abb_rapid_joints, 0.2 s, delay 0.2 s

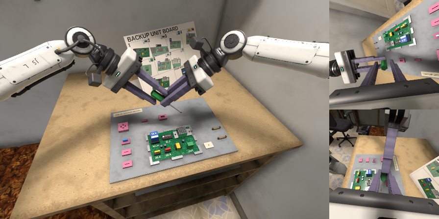R joints 95 39 -98 87 130 -54 124, 519 -30 156, 0 71 -71, 100 0 0, 23. L joints 81 33 -75 85 -69 65 -133, 520 -9 172, 0 -71 -70, -1 70 -71, 44. Torso joints 371. Base. Head -4 46. Camera 150 -6 491, 69 -5 -72, -7 -100 0
T_ROB_R: MoveAbsJ [94.6,39.0,-97.9,87.2,129.6,-54.4,124.5], vmax, fine, tool0;
T_ROB_R: g_MoveTo 22.6;
T_ROB_L: MoveAbsJ [80.9,32.7,-74.7,85.4,-68.7,64.8,-133.0], vmax, fine, tool0;
T_ROB_L: g_MoveTo 43.7;
Set_torso [370.6];
Set_base [0.0,0.0,0.0];
Set_head [-3.9,46.1];

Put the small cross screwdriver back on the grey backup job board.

T_ROB_R: g_MoveTo 0.0;
T_ROB_L: MoveAbsJ [82.3,35.0,-73.6,86.2,-67.3,67.5,-133.2], vmax, fine, tool0;
Set_base [0.1,0.0,0.0];
